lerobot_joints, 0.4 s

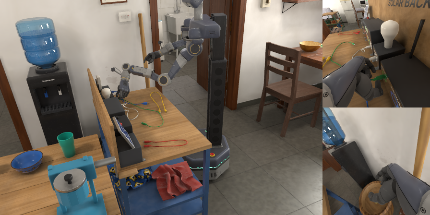R joints 107 67 -118 127 9 -33 120, 446 -272 146, 57 57 -59, 71 -71 0, 28, tips 15 18 125, 15 80 126, 6 44 74, -10 40 66, -21 40 59. L joints 1 47 -23 55 -31 -100 133, 634 270 58, 48 19 -86, 37 -93 0, 13, tips 18 -27 107, 17 -67 107, 6 -43 74, -10 -40 65, -22 -40 58. Torso joints 564. Base. Camera 261 1888 815, 4 -89 -46, -100 -1 -6
{"right_j1.pos": 106.6, "right_j2.pos": 66.8, "right_j3.pos": -117.8, "right_j4.pos": 127.3, "right_j5.pos": 8.8, "right_j6.pos": -33.1, "right_j7.pos": 120.2, "right_grip.pos": 30, "right_thumb_x.pos": 15.4, "right_thumb_y.pos": 18.4, "right_thumb_z.pos": 124.6, "right_index_x.pos": 15.1, "right_index_y.pos": 79.9, "right_index_z.pos": 125.8, "right_middle_x.pos": 6.4, "right_middle_y.pos": 43.8, "right_middle_z.pos": 74.5, "right_ring_x.pos": -9.9, "right_ring_y.pos": 40.2, "right_ring_z.pos": 66.1, "right_little_x.pos": -21.0, "right_little_y.pos": 39.5, "right_little_z.pos": 59.3, "left_j1.pos": 0.6, "left_j2.pos": 46.5, "left_j3.pos": -23.3, "left_j4.pos": 55.0, "left_j5.pos": -30.7, "left_j6.pos": -99.9, "left_j7.pos": 132.6, "left_grip.pos": 14, "left_thumb_x.pos": 17.5, "left_thumb_y.pos": -26.8, "left_thumb_z.pos": 106.8, "left_index_x.pos": 17.4, "left_index_y.pos": -67.0, "left_index_z.pos": 107.3, "left_middle_x.pos": 6.4, "left_middle_y.pos": -43.3, "left_middle_z.pos": 74.0, "left_ring_x.pos": -9.9, "left_ring_y.pos": -40.0, "left_ring_z.pos": 65.3, "left_little_x.pos": -21.5, "left_little_y.pos": -39.5, "left_little_z.pos": 57.9, "t1.pos": 563.9, "forward.pos": 0.0, "left.pos": 0.0, "turn_left.pos": 0.0}

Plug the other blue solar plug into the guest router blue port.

{"right_j1.pos": 106.4, "right_j2.pos": 66.6, "right_j3.pos": -118.1, "right_j4.pos": 127.1, "right_j5.pos": 8.4, "right_j6.pos": -33.6, "right_j7.pos": 119.9, "right_grip.pos": 14, "right_thumb_x.pos": 15.3, "right_thumb_y.pos": 24.2, "right_thumb_z.pos": 124.6, "right_index_x.pos": 15.2, "right_index_y.pos": 68.7, "right_index_z.pos": 125.8, "right_middle_x.pos": 6.4, "right_middle_y.pos": 42.8, "right_middle_z.pos": 74.5, "right_ring_x.pos": -10.0, "right_ring_y.pos": 40.4, "right_ring_z.pos": 65.7, "right_little_x.pos": -20.7, "right_little_y.pos": 39.6, "right_little_z.pos": 59.3, "left_j1.pos": 7.1, "left_j2.pos": 35.2, "left_j3.pos": -27.9, "left_j4.pos": 84.2, "left_j5.pos": -32.1, "left_j6.pos": -105.6, "left_j7.pos": 120.0, "left_grip.pos": 13, "left_thumb_x.pos": 17.4, "left_thumb_y.pos": -27.7, "left_thumb_z.pos": 106.6, "left_index_x.pos": 17.2, "left_index_y.pos": -67.0, "left_index_z.pos": 107.0, "left_middle_x.pos": 6.4, "left_middle_y.pos": -43.4, "left_middle_z.pos": 74.2, "left_ring_x.pos": -9.9, "left_ring_y.pos": -40.2, "left_ring_z.pos": 66.2, "left_little_x.pos": -21.3, "left_little_y.pos": -39.6, "left_little_z.pos": 58.5, "t1.pos": 563.3, "forward.pos": 0.0, "left.pos": 0.0, "turn_left.pos": 0.0}
